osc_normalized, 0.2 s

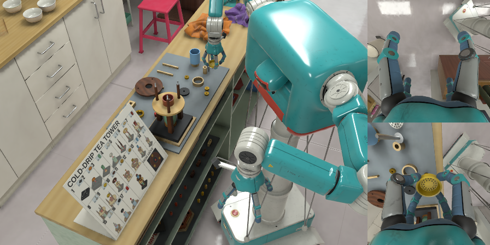R 134 -463 956, 1 -1 -100, 16 99 -1, 44, tips 0 -29 123, 29 0 123, 0 29 123, -29 0 123. L 405 398 1213, 0 0 -100, 0 -100 0, 126, tips 0 73 123, 73 0 123, 0 -73 123, -73 0 123. Base. Camera 710 884 2118, -20 -65 -73, -94 34 -5

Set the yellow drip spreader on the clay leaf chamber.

[0.195, 0.119, 0.180, -0.003, -0.001, 0.026, 0.54, 0.000, 0.000, 0.000, 0.000, 0.000, 0.000, 0.000, 0.000, 0.000, 0.000, 0.000, 0.000, 0.000, 0.000, 0.000, 0.000, 0.000, 0.000, -1.00, 0.000, 0.000, 0.000, 0.000, 0.000, 0.000, 0.000, 0.000, 0.000, 0.000, 0.000, 0.000, 0.000, 0.000, 0.000]
